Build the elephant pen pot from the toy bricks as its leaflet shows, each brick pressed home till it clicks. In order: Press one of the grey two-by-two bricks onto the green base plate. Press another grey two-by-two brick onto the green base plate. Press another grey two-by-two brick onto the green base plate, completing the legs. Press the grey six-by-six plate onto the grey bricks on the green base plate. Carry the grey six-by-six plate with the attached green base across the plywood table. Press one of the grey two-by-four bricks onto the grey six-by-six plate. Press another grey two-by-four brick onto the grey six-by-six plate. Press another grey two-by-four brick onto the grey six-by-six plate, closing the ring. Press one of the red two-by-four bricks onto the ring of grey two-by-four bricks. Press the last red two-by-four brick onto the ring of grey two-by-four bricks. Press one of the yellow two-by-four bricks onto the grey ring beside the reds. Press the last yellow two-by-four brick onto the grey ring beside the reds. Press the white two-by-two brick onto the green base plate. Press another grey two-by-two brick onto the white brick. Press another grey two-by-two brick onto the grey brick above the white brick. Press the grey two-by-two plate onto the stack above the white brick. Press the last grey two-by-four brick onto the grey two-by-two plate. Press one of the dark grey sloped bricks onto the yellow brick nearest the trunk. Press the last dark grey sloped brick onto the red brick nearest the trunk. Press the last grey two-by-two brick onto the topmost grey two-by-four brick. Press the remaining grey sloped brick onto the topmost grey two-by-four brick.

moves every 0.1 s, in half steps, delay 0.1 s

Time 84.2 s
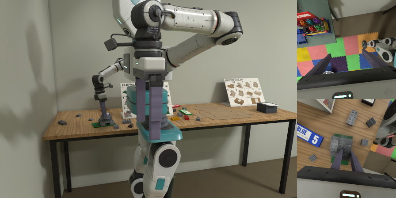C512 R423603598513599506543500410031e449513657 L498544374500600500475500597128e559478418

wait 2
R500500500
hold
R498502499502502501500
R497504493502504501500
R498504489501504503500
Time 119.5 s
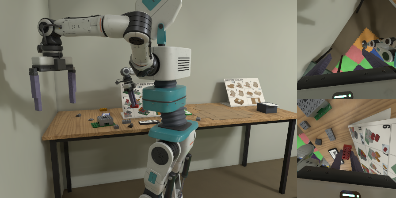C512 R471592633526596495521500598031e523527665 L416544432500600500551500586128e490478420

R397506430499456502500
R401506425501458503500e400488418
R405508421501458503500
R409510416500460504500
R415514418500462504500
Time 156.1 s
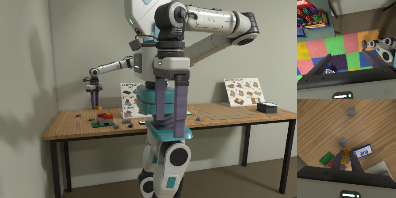C512 R399594631499600501551500586031e466510661 L512544377500600500475500597128e573478421

R555488390498566499500
R559496400498564499500
R546510427498548499500
R531524458498530499500
R513526482498514499500
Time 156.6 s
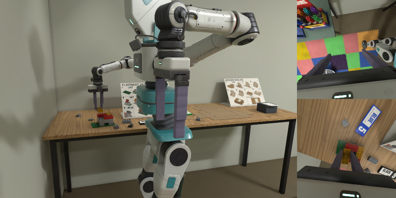C512 R413592603499600501589500546031e461511659 L512544377500600500475500597128e573478421

R503518495498504499500e494498498
Re494494498
hold
hold
hold
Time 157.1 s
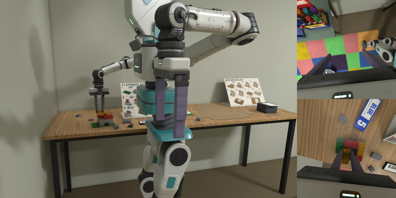C512 R414596601500600500591500541031e459511659 L512544377500600500475500597128e573478421

R501510503
R501520503
R499526502
R500528500
R501520503
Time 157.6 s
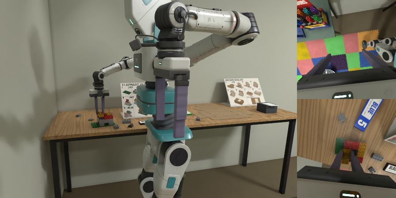C512 R414600601500600500591500541031e459512658 L512544377500600500475500597128e573478421

R501512506
R501506503
R500506500
R500504500
R500504500
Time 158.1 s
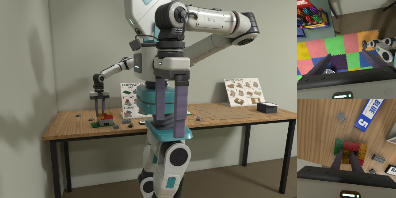C512 R414603602500600500591500541031e459512658 L512544377500600500475500597128e573478421

R500510500502500501500
R502518501
R502526501503500502500
R502530501
R502526501503498499500
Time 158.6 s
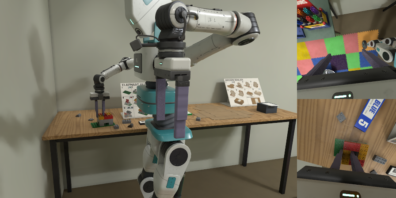C512 R414604602498600501591501540032e458513658 L512544377500600500475500597128e573478421

hold
hold
hold
R500508500497500498500
R501502498495500497513
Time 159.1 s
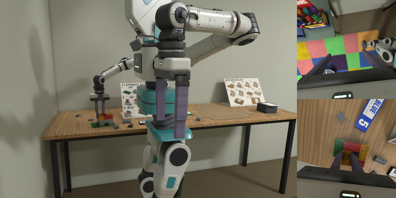C512 R414606602499600502591500541031e457513657 L512545377500600500475500597128e573478421

hold
hold
hold
hold
hold
hold
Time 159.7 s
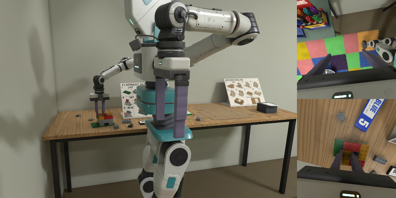C512 R415606602500600501591500541040e458513658 L512544377500600500475500597128e573478421

hold
R500494500
R500472500
R501450498500500500460
R506462487500500500460
